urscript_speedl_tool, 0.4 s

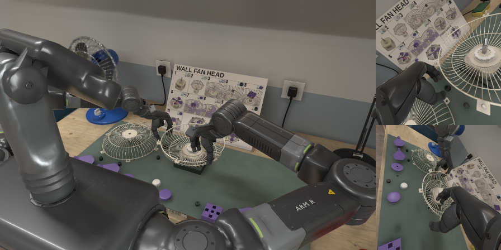R 44 555 668, 1 100 0, -46 0 89, 61, tips 14 9 124, 24 85 125, 6 85 125, -10 40 66, -22 39 60. L -102 633 882, 10 99 -10, -69 0 -72, 32, tips 15 -23 124, 23 -70 125, 6 -71 125, -10 -40 66, -21 -39 60. Base. Camera 714, 0 55 83, 100 1 0

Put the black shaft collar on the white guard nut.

speedl(in_tool([0.060, -0.208, 0.078, 0.00, 0.01, -1.12]), a=5) # right
rq_move(92) # right
set_thumb([0.000, 0.000, 0.000]) # right
set_index([0.000, 0.000, 0.000]) # right
set_middle([0.000, 0.000, 0.000]) # right
set_ring([0.000, 0.000, 0.000]) # right
set_little([0.000, 0.000, 0.000]) # right
speedl(in_tool([0.002, -0.002, 0.000, 0.00, 0.00, 0.00]), a=5) # left
rq_move(169) # left
set_thumb([0.000, 0.000, 0.000]) # left
set_index([0.000, 0.000, 0.000]) # left
set_middle([0.000, 0.000, 0.000]) # left
set_ring([0.000, 0.000, 0.000]) # left
set_little([0.000, 0.000, 0.000]) # left
set_base([0.000, 0.000, 0.000])
